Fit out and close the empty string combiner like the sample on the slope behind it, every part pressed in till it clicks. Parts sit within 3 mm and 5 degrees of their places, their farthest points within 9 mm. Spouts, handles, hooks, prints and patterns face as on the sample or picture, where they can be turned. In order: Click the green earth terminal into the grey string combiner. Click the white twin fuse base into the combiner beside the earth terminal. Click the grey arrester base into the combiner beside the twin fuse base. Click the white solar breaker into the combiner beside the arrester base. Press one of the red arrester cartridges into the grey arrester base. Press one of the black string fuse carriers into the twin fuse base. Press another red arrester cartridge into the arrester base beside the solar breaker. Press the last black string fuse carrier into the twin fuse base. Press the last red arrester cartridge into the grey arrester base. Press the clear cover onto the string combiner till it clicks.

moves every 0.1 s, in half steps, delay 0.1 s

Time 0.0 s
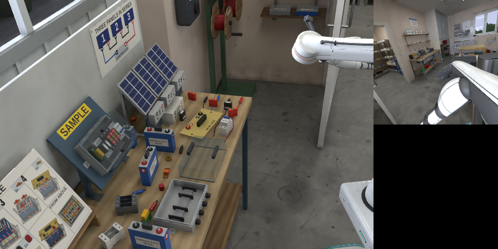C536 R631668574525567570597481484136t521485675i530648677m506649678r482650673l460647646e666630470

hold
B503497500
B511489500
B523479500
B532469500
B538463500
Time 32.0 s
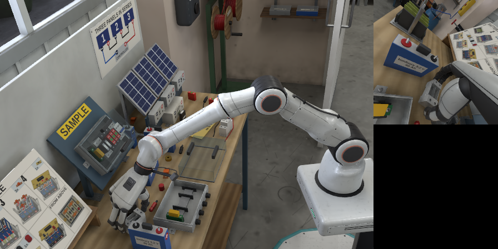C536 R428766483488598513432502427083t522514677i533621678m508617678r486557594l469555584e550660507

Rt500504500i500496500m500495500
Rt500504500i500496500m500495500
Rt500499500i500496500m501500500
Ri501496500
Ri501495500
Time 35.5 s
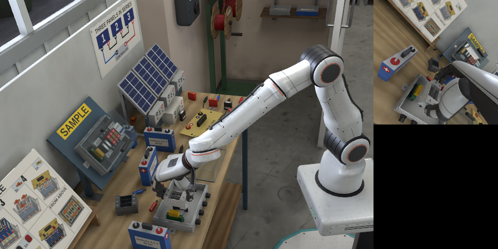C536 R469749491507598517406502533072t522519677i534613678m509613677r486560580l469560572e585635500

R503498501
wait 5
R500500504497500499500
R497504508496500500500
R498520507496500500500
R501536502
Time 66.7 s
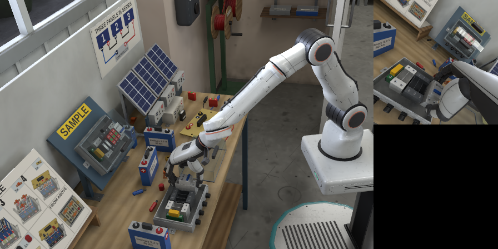C536 R477761518503600500405503532072t521520677i534614678m509615678r486561579l469560572e592640541

R503516501
R503516501
R501516502
R501524502
R501530502
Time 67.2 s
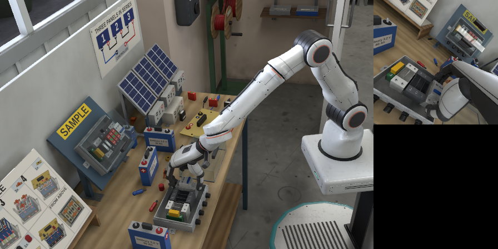C536 R477764518503600500405503532072t521519677i534613678m509614678r486561579l469560572e590641540

R503534503
R503530503
hold
R503520503
R503508503
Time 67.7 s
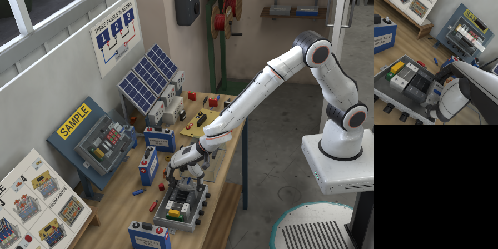C536 R477764518503600499405503532072t521519676i533613678m509614677r486561579l469560572e589641540

R503506503
hold
hold
R503500501
R503494501
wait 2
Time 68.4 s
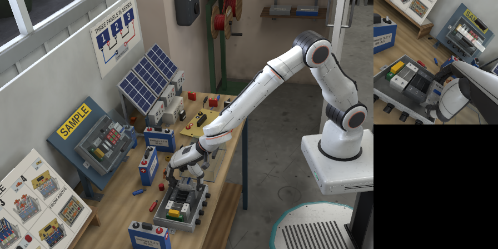C536 R477764518503600500405503532072t521519676i534613678m509614678r486561579l469560572e590641540

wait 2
R503496501t502532494i499484498m499484496
R503498501t500499500i500499500m500499500
R503496503i500501500m500501500
R503490503t500499500i500501500m500501500
R503474501t500499500i500502500m500501500
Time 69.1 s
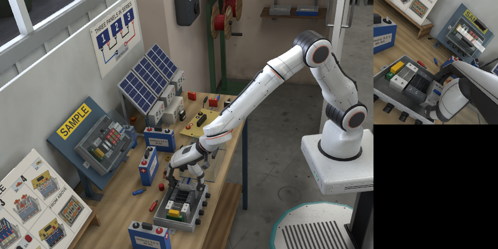C536 R477764518503600500405503532078t521517676i534616678m509616678r486561579l469560572e590640540

R503460501t500498500i500502500m500502500
R503454501t500491500i500508500m500508500r500498505l501498504
R503458501t500489500i500513500m500513500l500498504
R501474502t500489500i500513500m500513500r500498510l501497508
Rt500495500i500506500m500506500r500499507l500499505
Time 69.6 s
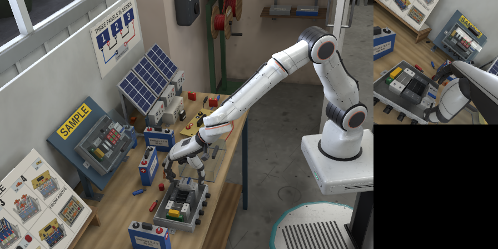C536 R477754518503600500405503532101t521506677i534629678m509629678r486558585l469557577e594638542

Ri499500500m499500500r500500505l500500504
R503498501i500497500m500498500r500500503l501500502
R503494501t500504500i500498500m500498500r500499504l501499504
R502476506501502502500t500509500i500494500m500493500
R504460516499506503500t500512500i500489500m500488500
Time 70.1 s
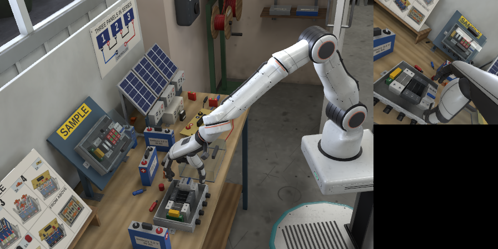C536 R477752518503600500405503532098t521508677i534627678m509627678r486557593l470556584e595638542

R507452545499514509500t500512500i500489500m500488500
R511458575499522513500t500511500i500489500m500488500
R512474594498526516500t500510500i500488500m500488500
R512490601497530519500t500509500i500488500m500488500
R512500601499532520500t500509500i500488500m500489500
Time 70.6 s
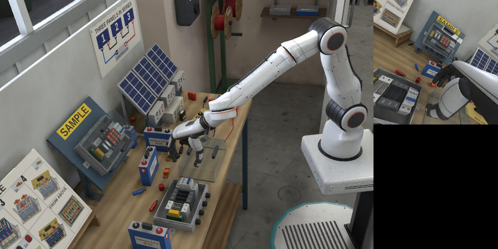C536 R479744537490599498414492551060t521525677i534608678m509607678r486557594l470556584e605633548

R511500603499532520500t500508500i500494500m500494500
R511500603498532518500t500502500i500496500m500497500
R512500605498532516500t500503500
R511502603500532515500t500505499i500495499m500496499r500500499l501500499
R510500606499532513500t500501500i500499500m500500499r499500500l501500500
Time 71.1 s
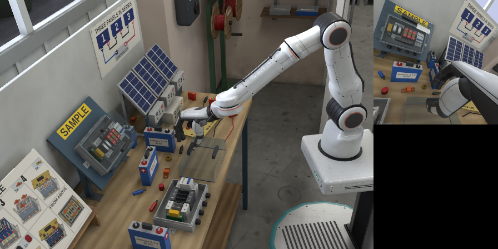C536 R480744565473596501435482574045t521533676i534599678m509600678r486557594l470556584e608631553

R510500606496534512500i500501500m500501500
R510500608496534510500t500498500r500500501l500500501
R509502604494532507500
R508500607493534505500
R508498607493534505500
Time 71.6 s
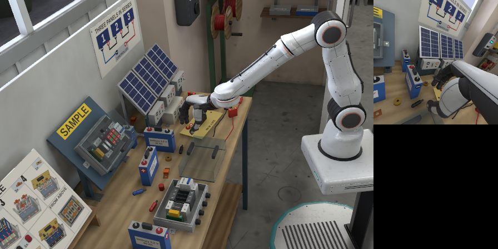C536 R481744594467594504462483591046t521532676i534600678m509601678r486557594l470556585e605632557

R509498608493532503500
R508498607492532501500
R507500605492532501500
R507498605494532500500
R507498605493532498500
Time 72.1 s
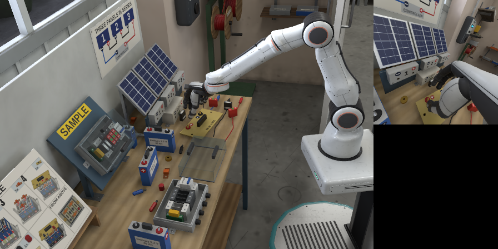C536 R482744620466594505488490599046t521532676i534600678m509601678r486557594l470556585e600635563

R507498605493534498500
R505498605492534497500
R506498603494532496500
R507498605496532495500
R507498605496534495500
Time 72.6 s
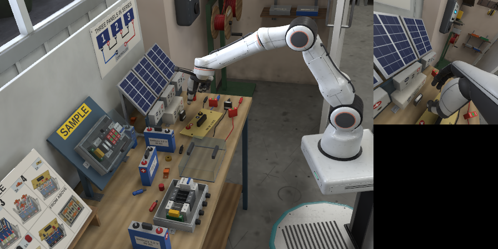C536 R484744652472596508521498598046t521532676i534600678m509601678r486557594l470556585e587643576

R505496605495534493500
R505496605495532493500
R505498604495532493500
R505502588495528493500
R504502574498524494500
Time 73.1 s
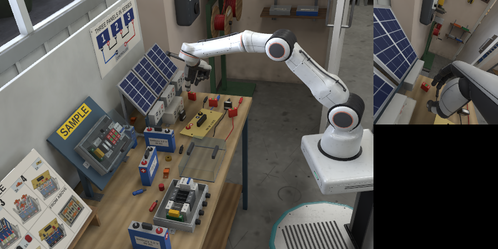C536 R485744680481598508549502587046t521532676i534600678m509601678r486557594l470556585e573662591

R504506565500520496500
R502528555499516498500
R501550540499512498500
R500552522
R500542504502502499500
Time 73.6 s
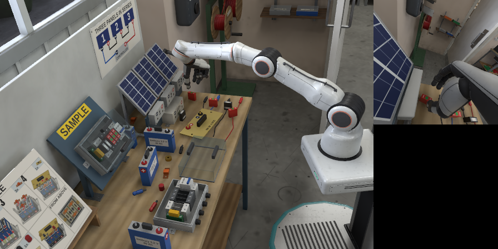C536 R486754693486599508561502579046t521532676i534600678m509601678r486557594l470556585e565683601

R501524497
R501514497
R502506499
R501504497
hold
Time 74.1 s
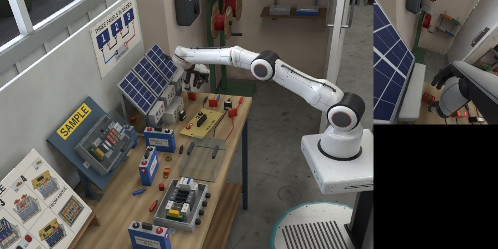C536 R486759693486599509561501579046t521532676i534600678m509601678r486557594l470556585e565684601

hold
hold
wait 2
R503496497
R502496495
hold
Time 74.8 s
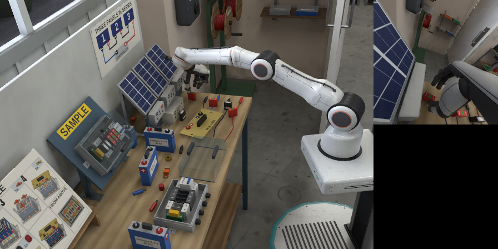C536 R486759693486599509561501579046t521532676i534600678m509601678r486557594l470556585e565684601

hold
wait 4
R501506497t500504500i500495500m500495500
R499514498
R497520499t500504501i500495500m500495500
R496520500501498502500t500503500i500495500m500495500
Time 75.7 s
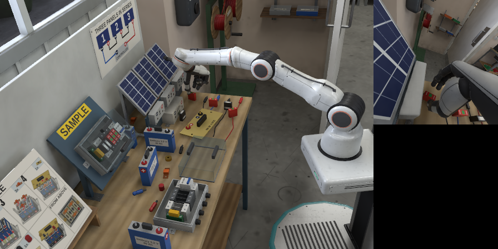C536 R485761693486599509561501579039t521536676i534596678m509596678r486557594l470556585e564686601

R499520498t500504500i500495500m500495500
R502518499t500505500i500495500m500495500
R502512499i500495500m500495500
R502506499t500504500i500495500m500495500
Rt500504500i500495500m500495500
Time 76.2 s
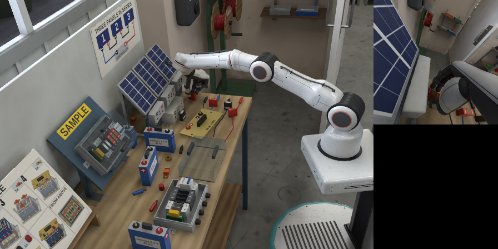C536 R484766693486599509560502580025t522541677i534588678m509589678r486557594l470556585e564687601

Rt500505500i500495500m500495500
Rt500505500i500494500m500495500
Rt500505500i500494500m500495500
Rt500502500i500494500m500495500
Rt501510497i499495498m500495498r500500499l500500499
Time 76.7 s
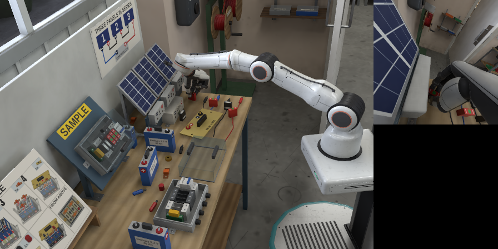C536 R484766693485599509560501580013t522546677i534581679m509582679r486557594l470556585e564687601

Rt503532487i497486493m499486492r500500496l500500497
Rt506551475i495477489m498478487l501500496
R501494497t507555471i494473487m498475485r500500496l501501496
R503476497i493472487m499474485r500500496l501501496
R503452497t507553472r500500496
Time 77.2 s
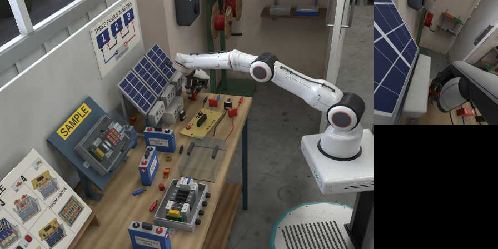C536 R484766693486599509560501580009t521550676i535580678m507581678r486557589l470556580e564686601

R503422497r500501496l501501497
R503404492t511555471i486478489m501473484r500501496l500501497
R502402467499498503500
R500424440500498504500t514554471i490475488m501472484r500501496l500501497
R497450415502496506500
